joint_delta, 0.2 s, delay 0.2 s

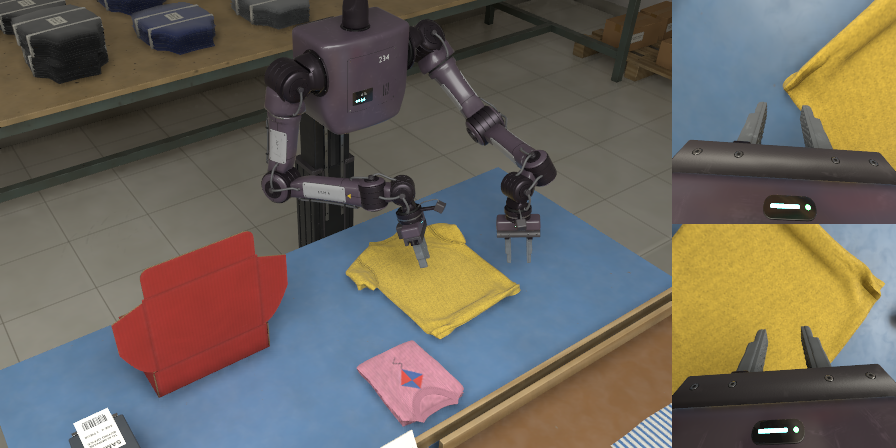R joints -2 10 -27 110 -24 -81 10, 447 -44 92, 37 13 -92, 67 -72 17, 40. L joints 42 16 -28 65 -83 -63 55, 596 161 101, 21 0 -98, -70 -70 -15, 40. Torso joints 820. Base. Camera 1588 -1091 1350, -67 45 -60, 56 83 -1

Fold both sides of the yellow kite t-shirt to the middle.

R541562318515647480673503 L478489536504506482609497
